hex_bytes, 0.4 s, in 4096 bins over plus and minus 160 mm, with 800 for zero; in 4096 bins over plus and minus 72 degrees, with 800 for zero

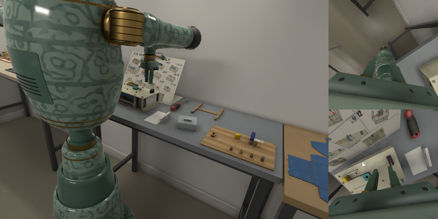R -68 319 1079, 0 100 0, 68 0 -73, 28. L -547 309 1149, 0 100 0, 99 0 12, 38. Base. Camera 1332, 3 42 91, 100 -7 0

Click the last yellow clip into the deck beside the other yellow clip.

8F8D5080F7FC7FD8E5BF3800800800800800800A73800800800
